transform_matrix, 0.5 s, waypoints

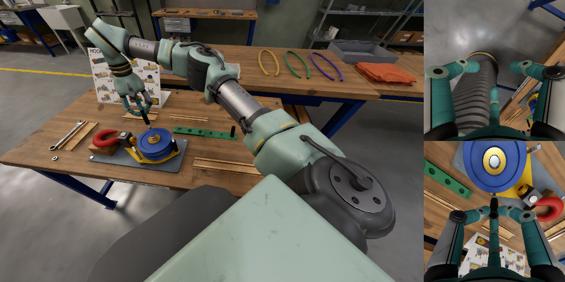R 618 -96 1004, -3 -1 -100, 61 79 -2, 13, tips 0 -16 146, 13 7 146, -12 6 146. L 415 410 1055, 0 -1 -100, 100 9 0, 57, tips 0 36 138, 32 -18 138, -32 -18 138. Base. Head -37 50. Camera 88 -44 1361, 51 -39 -77, -60 -80 0
right matrix: -0.792 0.609 -0.027 0.618 0.610 0.792 -0.011 -0.096 0.015 -0.025 -1.000 1.004; gripper: 0.013; thumb: 0.000 -0.016 0.146; index: 0.013 0.007 0.146; middle: -0.012 0.006 0.146
left matrix: -0.093 0.996 -0.001 0.415 0.996 0.093 -0.006 0.410 -0.006 -0.002 -1.000 1.055; gripper: 0.057; thumb: 0.000 0.036 0.138; index: 0.032 -0.018 0.138; middle: -0.032 -0.018 0.138
base: 0.000 0.000 0.000
head: -0.646 0.871

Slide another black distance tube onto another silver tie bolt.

right matrix: -0.792 0.609 -0.027 0.618 0.610 0.792 -0.011 -0.096 0.015 -0.025 -1.000 0.986; gripper: 0.000; thumb: 0.000 -0.003 0.140; index: 0.000 -0.002 0.138; middle: 0.003 -0.004 0.137
left matrix: -0.093 0.996 -0.001 0.415 0.996 0.093 -0.004 0.410 -0.004 -0.001 -1.000 1.055
head: -0.645 0.871
